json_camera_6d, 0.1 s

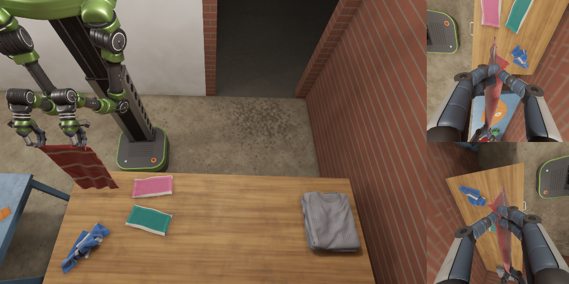R -843 8 1096, 0 69 73, 9 -72 68, 0, tips 0 -6 146, 12 6 146, -12 7 147. L -640 8 1096, 0 68 73, 8 73 -68, 0, tips 0 8 144, 12 -5 145, -12 -8 144. Base. Camera 2293, 0 -46 -89
{"right": {"position": [-0.843, 0.008, 1.096], "rotation": [-0.996, -0.066, 0.060, 0.089, -0.725, 0.683], "gripper": 0.000, "thumb": [0.000, -0.006, 0.146], "index": [0.012, 0.006, 0.146], "middle": [-0.012, 0.007, 0.147]}, "left": {"position": [-0.640, 0.008, 1.096], "rotation": [0.996, -0.062, 0.056, 0.084, 0.726, -0.682], "gripper": 0.000, "thumb": [0.000, 0.008, 0.144], "index": [0.012, -0.005, 0.145], "middle": [-0.012, -0.008, 0.144]}, "base": [0.000, 0.000, 0.000]}

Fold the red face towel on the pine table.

{"right": {"position": [-0.844, 0.012, 1.095], "rotation": [-0.996, -0.067, 0.061, 0.090, -0.726, 0.682], "gripper": 0.000, "thumb": [0.000, 0.021, 0.128], "index": [0.012, -0.015, 0.135], "middle": [-0.012, -0.016, 0.135]}, "left": {"position": [-0.641, 0.012, 1.096], "rotation": [0.996, -0.062, 0.056, 0.084, 0.729, -0.680], "gripper": 0.000, "thumb": [0.000, -0.016, 0.130], "index": [0.012, 0.013, 0.136], "middle": [-0.012, 0.008, 0.137]}, "base": [0.000, 0.000, 0.000]}
